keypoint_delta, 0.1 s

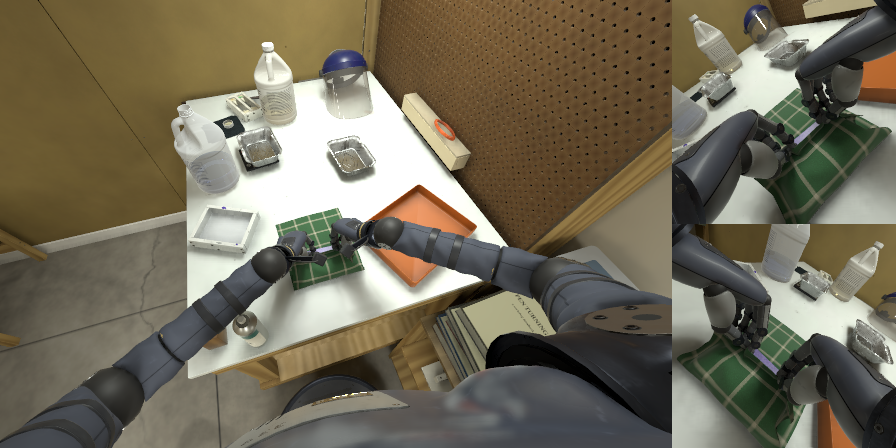R 2 681 394, -24 97 -6, -57 -9 82, 0, tips 13 46 121, 17 55 125, 4 52 124, -12 49 121, -27 51 109. L -79 682 368, 22 97 8, -1 9 -100, 0, tips 17 -51 119, 29 -54 125, 4 -50 123, -13 -50 122, -28 -52 109. Base. Head -15 55. Camera 1601, 0 82 57, 100 0 0

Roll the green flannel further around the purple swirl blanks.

R500500500t506524487i503482492m501493497r500500500l500500500 L500500500t502481489i491516493m501504498r500502500 B500500500
